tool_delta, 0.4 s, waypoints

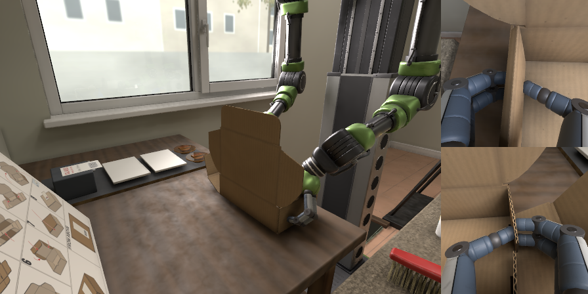R 29 367 716, -72 51 -47, -58 -6 81, 0, tips 0 -6 129, 12 7 130, -12 8 129. L 168 391 507, -42 76 -50, -59 19 78, 7, tips 0 17 127, 12 -8 129, -12 -6 127. Base. Camera 410, -1 34 94, 100 2 0

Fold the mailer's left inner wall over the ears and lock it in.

R500501500500501500500t500514491i500483484m500489495 L497501504497515500493t500483490i500514493m500510495 B500500500
